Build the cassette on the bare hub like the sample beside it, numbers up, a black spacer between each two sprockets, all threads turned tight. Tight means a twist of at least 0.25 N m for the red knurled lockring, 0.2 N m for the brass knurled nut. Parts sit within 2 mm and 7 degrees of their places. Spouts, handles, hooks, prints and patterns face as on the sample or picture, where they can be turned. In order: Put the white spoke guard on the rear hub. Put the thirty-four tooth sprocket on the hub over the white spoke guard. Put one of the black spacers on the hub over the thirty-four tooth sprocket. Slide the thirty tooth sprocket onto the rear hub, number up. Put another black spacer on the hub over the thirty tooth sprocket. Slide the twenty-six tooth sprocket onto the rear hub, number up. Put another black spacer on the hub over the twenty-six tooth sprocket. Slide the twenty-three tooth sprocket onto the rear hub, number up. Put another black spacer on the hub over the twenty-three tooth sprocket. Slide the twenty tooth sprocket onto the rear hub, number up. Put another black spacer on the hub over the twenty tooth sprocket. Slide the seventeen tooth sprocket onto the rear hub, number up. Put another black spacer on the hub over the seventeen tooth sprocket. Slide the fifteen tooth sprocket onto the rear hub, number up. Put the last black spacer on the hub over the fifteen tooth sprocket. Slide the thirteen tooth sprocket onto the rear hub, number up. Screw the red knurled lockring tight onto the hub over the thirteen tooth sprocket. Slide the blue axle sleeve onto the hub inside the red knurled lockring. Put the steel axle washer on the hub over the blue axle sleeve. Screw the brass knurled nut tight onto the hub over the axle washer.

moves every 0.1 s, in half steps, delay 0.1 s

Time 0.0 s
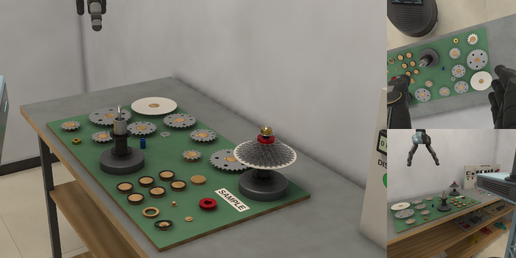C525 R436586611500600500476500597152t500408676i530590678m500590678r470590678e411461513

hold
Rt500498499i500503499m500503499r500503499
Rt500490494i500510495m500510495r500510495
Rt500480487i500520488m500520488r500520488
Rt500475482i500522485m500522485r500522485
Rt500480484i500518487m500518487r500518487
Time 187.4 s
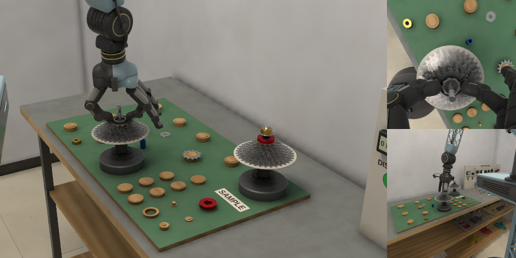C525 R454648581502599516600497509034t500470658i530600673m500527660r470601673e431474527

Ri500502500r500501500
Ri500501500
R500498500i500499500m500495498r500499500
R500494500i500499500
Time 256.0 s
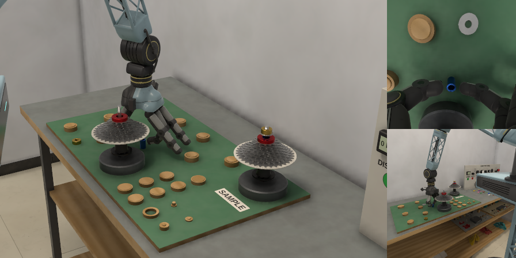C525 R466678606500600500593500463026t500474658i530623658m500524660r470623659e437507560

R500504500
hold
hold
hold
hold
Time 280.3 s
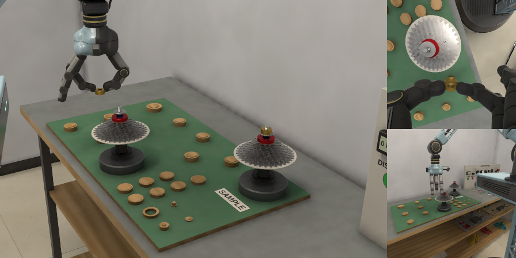C525 R441632592500600500402500480018t500477658i530595677m500518661r470595676e461485510

R530500476500410500500
R526500476502412500500
R526500476502412500500
R528500476500412500500
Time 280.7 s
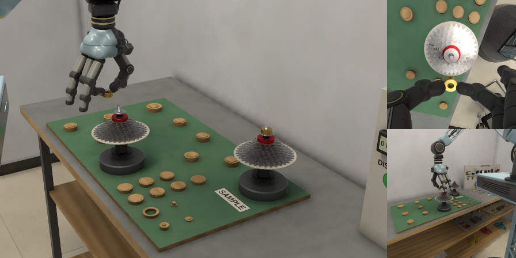C525 R447632587500600500435500424018t500477658i530595677m500518661r470595676e473492500

R528500476500414500500
R526500476500418500500
R522500479500428500500e535534462
R517502484502444500500e527530472
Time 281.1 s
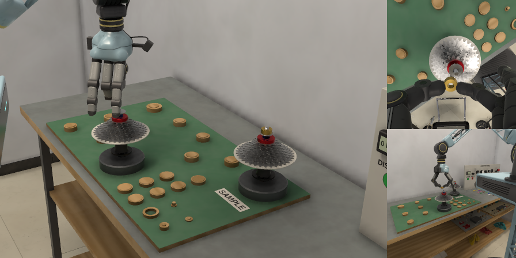C525 R453632581500600500498500400018t500477658i530595677m500518661r470595676e483500489

R509508492500466500500e519520484
R503510495500484500500
R500510498500494500500
R502508500
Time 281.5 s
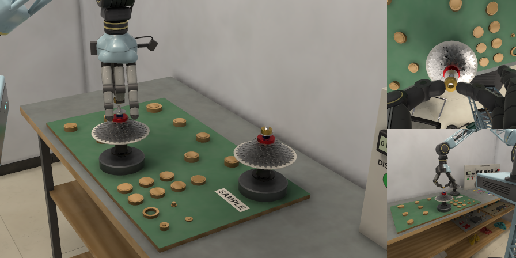C525 R455634580500600500521500402018t500477658i530595677m500518661r470595676e486504486

hold
R500500500
hold
hold
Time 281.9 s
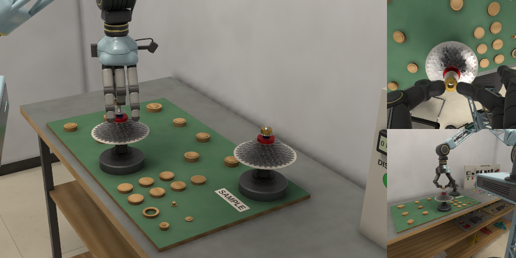C525 R455634580500600500521500402018t500477658i530595677m500518661r470595676e486504487

R498502498
R497506496
R497510496
R500510498
R500512500
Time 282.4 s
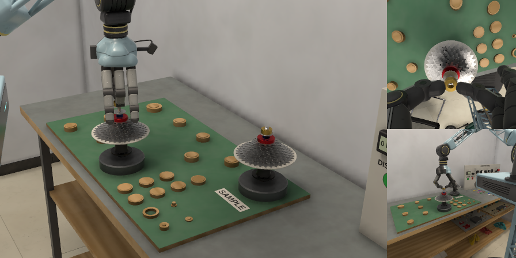C525 R455636579500600500521500402018t500477658i530595677m500518661r470595676e487505487

R500512500
R500512500
R500512500
hold
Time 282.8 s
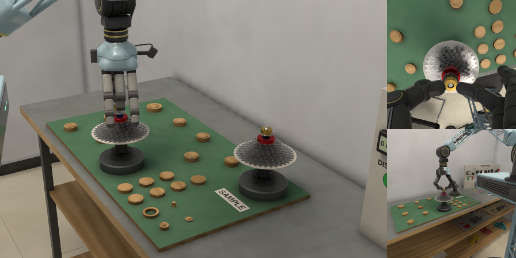C525 R455638579500600500521500402018t500477658i530595677m500518661r470595676e487506488

hold
R500504500500532500500t500506497m500490495
R498504500500566500500m500489495
R498504500498584500500e473468520
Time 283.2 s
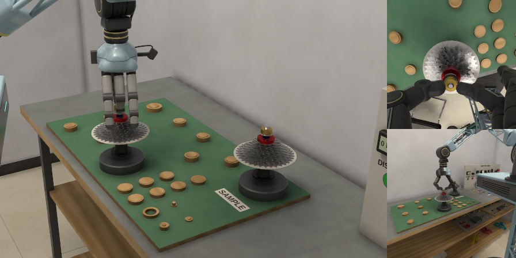C525 R455639579500600500513500401018t500477658i530595677m500518660r470595676e486505489

R498504500498590500500
R498504500498592500500t500507497e468466523
R498504502500594500500
R498504502500596500500
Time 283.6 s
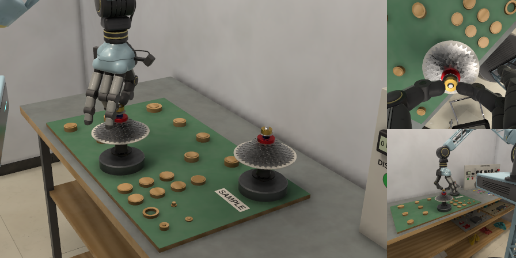C525 R455639579500600500445500416018t500477658i530595677m500518660r470595676e478495494

R500504502498596500500e463468528
R500504502498596500500
R500504502498598500500
R500504502498600498500e457470531
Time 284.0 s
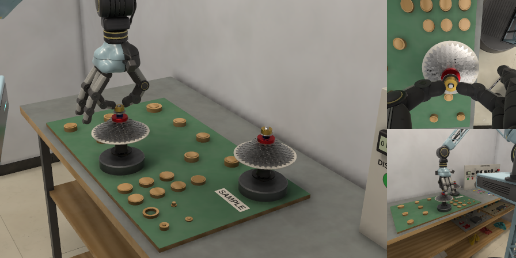C525 R454639580500600500407500462018t500478657i530595677m500518660r470595676e472490498

R500504502500600500500
R502504502500600500500
R502504502500600500500
R502504502498602500500
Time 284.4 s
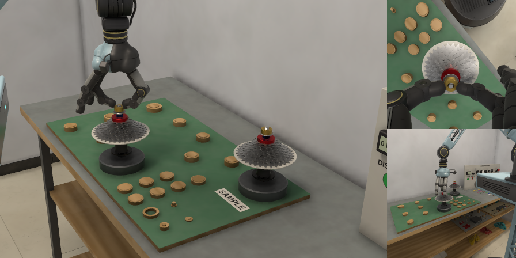C525 R454639580500600500409500541018t500478658i530595677m500519660r470595676e460482505

R502504502498604500500
R502504502498604500500
R504504499500604498500e457482529
R504504499500606498500
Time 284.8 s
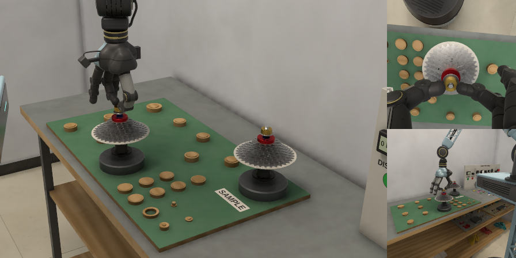C525 R454639580500600500452500588018t500477658i530595677m500518660r470595676e452478510

R504504499500608500500
R504504499500610500500
R504504497500610500500
R502504498498610500500
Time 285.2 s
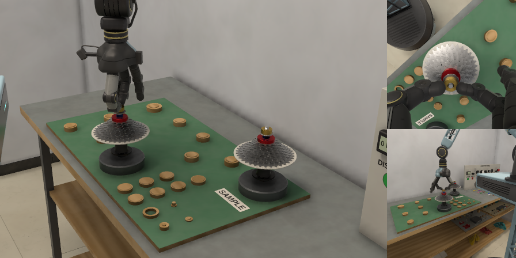C525 R455639580500600500527500596018t500477658i530595677m500518660r470595676e443475515

R502504498498610500500
R501504496500612498500
R501504496500614498500
R501504496500614498500e460496526
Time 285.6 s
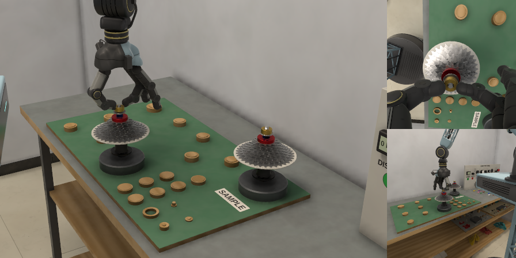C525 R455639580500600500588500548018t500477658i530595677m500518660r470595676e434472521

R499504496498614500500
R499504496500616500500
R499504496500616500500
R497504496500616498500
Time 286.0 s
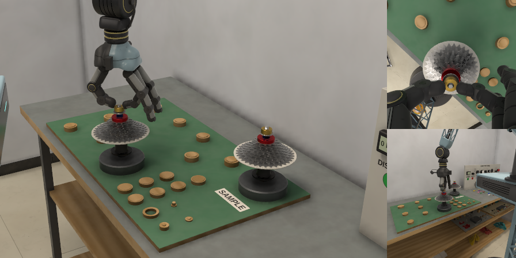C525 R455639580500600500595500468018t500477658i530595677m500518660r470595676e425471526

R498504498498614498500
R498504498498614498500
R498504498500616500500
R498504500500610500500
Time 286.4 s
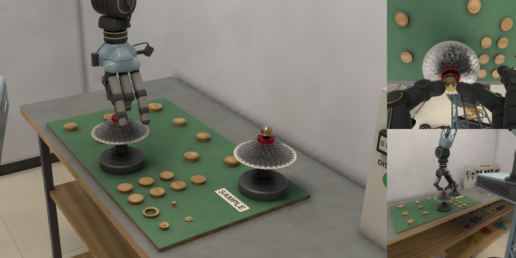C525 R454639580500600500540500408017t500477658i530595677m500518660r470595676e416472532

R498504500500596500500
R498504500500570498500e475506519
R498504500500536498500
hold
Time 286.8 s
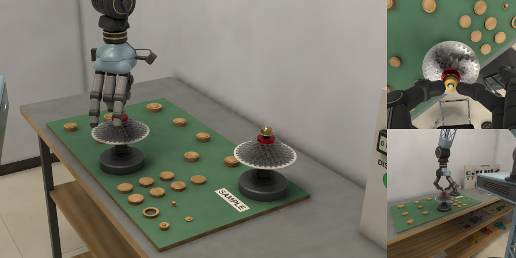C525 R454639580500600500474500403018t500477658i530595677m500518660r470595676e408472537

hold
Rt500505498m500491496
Rt500502499m500496499
Rt500499500m500500501
Rm500501500
Rt500499500
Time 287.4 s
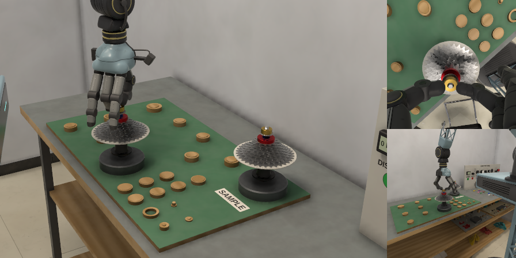C525 R454639580501600500469500405018t500477658i530595677m500518660r470595676e408473537

Rt500498500m500502500
Rt500496500m500504500
Rt500495500i500509496m500507500r500508496
Rt500497500i500517491r500516491
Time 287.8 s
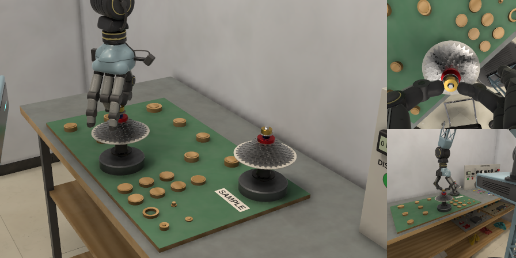C525 R454639580501600500470500405023t500474658i530595676m500521660r470595676e408473537

Rt500499500i500517490m500503500r500517490
R500498500500496500500i500514491r500516490
R502498502500472500500i500512491r500512492
R504498501500440500500i500511491r500510492
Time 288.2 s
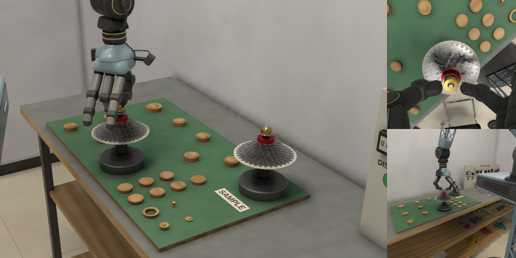C525 R454639580501600500472500404030t500472657i530615665m500525660r470616664e408473537

R504498501500412502500r500507494
R502498500498394502500
R500500500500388500500i500502498
R498500500500386500500
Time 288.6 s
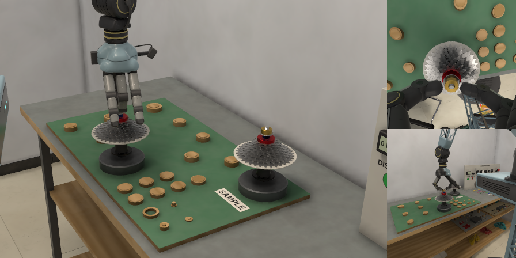C525 R454639580501600500547500412030t500472658i530624658m500525660r470624657e416472532

R498500498500386502500
R500500500500388502500
R500500500500388502500
R498500498500388500500
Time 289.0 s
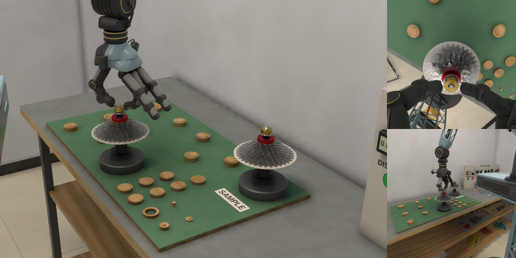C525 R454639581500600500597500475030t500472658i530624657m500525660r470624657e425472527

R500500498500388500500
R500500498500388502500
R500500498500388502500
R500500498500392502500e551510467
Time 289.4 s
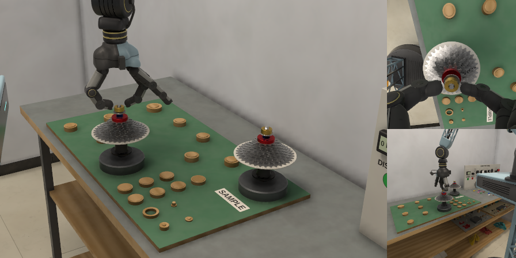C525 R454639580501600500589500546030t500472658i530624657m500525660r470624657e431472523

R500500498500392502500
R502500500500394502500
R502500498500394502500
R500500498502392500500
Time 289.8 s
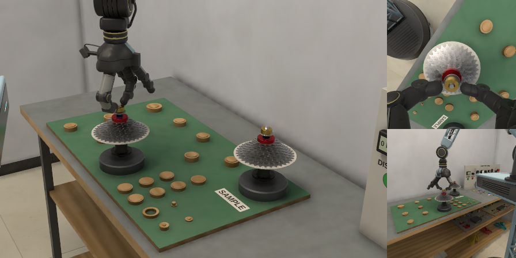C525 R454639580500600500530500595030t500472658i530624657m500525660r470624657e441474517

R500500498502394500500
R500500500500396500500
R502500500500398502500
R502500500500398502500
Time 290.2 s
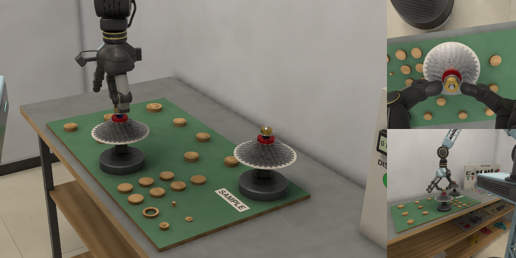C525 R454639580501600500454500589030t500472658i530624657m500525660r470624657e450477511

R502500498500398500500
R500500500500400500500e551528471
R500502502500402500500
R502500500502402500500
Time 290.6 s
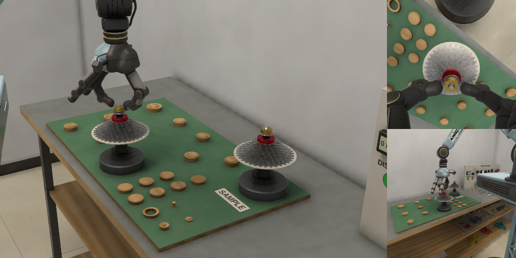C525 R455639580500600500403501526030t500472658i530624657m500525660r470624657e463484503

R500500500502402502500
R500500500500404502500
R502502502500404500500
R500500500502406500500e544538475
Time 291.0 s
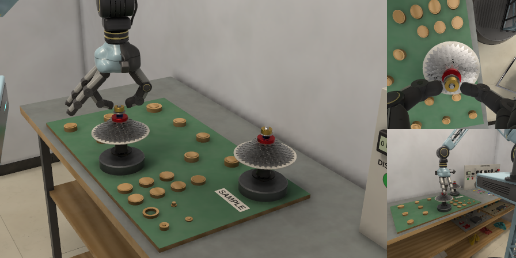C525 R455639580500600500406500465030t500472658i530624657m500525660r470624657e471489499

R498500500502406500500
R502500500500406500500
R500500500500408500500
R500500500502410500500
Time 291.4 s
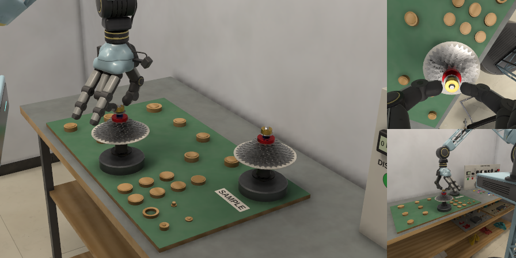C525 R455639580500600500451500413030t500472658i530624657m500525660r470624657e480497494

R500500498502412500500e533540481
R500500500500416500500
R498502502500430500500
R498500500500462500500
